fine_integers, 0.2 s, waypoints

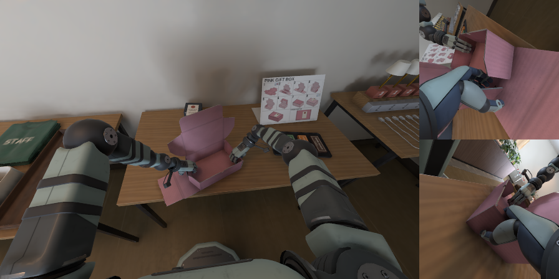R 545 -207 828, -3 7 -100, -38 92 8, 5, tips 13 32 103, 18 49 105, 4 50 105, -11 50 102. L 504 61 832, 19 7 -98, -17 98 4, 44, tips 12 -11 104, 18 -67 105, 3 -67 105, -11 -68 102. Base. Camera 133 -9 1517, 64 -7 -76, -11 -99 0
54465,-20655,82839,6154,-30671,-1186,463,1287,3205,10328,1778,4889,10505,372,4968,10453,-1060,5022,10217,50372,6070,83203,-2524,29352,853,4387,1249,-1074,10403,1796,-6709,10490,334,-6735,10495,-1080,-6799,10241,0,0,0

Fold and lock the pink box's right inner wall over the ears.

54403,-20617,82787,6299,-30598,-1360,0,1405,4309,9876,1699,3945,10144,382,4686,10314,-1060,4722,10117,50622,6238,83012,-2444,29334,872,3892,1249,-1474,10403,1796,-6409,10490,334,-6435,10495,-1080,-6399,10241,-26,-7,0
